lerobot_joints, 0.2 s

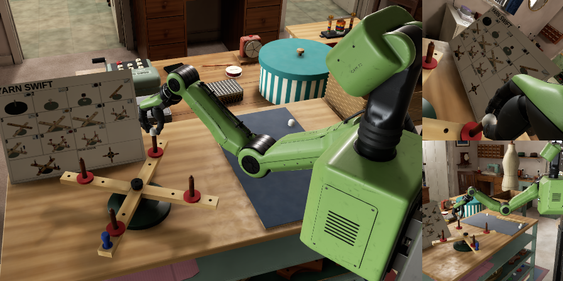R joints 52 -3 73 -88 -3, 707 -120 166, 0 0 -100, 100 9 0, 15, tips 15 32 124, 23 63 126, 6 63 125, -10 43 56. Torso joints 729. Base. Camera -97 629 947, 49 -63 -60, -78 -62 1
{"j1.pos": 51.5, "j2.pos": -3.2, "j3.pos": 73.2, "j4.pos": -87.6, "j5.pos": -3.2, "grip.pos": 16, "thumb_x.pos": 15.1, "thumb_y.pos": 32.4, "thumb_z.pos": 123.6, "index_x.pos": 23.5, "index_y.pos": 62.6, "index_z.pos": 125.5, "middle_x.pos": 6.3, "middle_y.pos": 62.6, "middle_z.pos": 124.8, "ring_x.pos": -10.5, "ring_y.pos": 43.2, "ring_z.pos": 55.9, "t1.pos": 728.6, "forward.pos": 0.0, "left.pos": 0.0, "turn_left.pos": 0.0}

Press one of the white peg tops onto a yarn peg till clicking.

{"j1.pos": 51.1, "j2.pos": -3.3, "j3.pos": 73.3, "j4.pos": -87.3, "j5.pos": -3.2, "grip.pos": 1, "thumb_x.pos": 16.3, "thumb_y.pos": 44.4, "thumb_z.pos": 119.8, "index_x.pos": 22.2, "index_y.pos": 55.2, "index_z.pos": 123.4, "middle_x.pos": 6.2, "middle_y.pos": 57.1, "middle_z.pos": 122.7, "ring_x.pos": -10.7, "ring_y.pos": 42.4, "ring_z.pos": 55.7, "t1.pos": 728.6, "forward.pos": 0.0, "left.pos": 0.0, "turn_left.pos": 0.0}
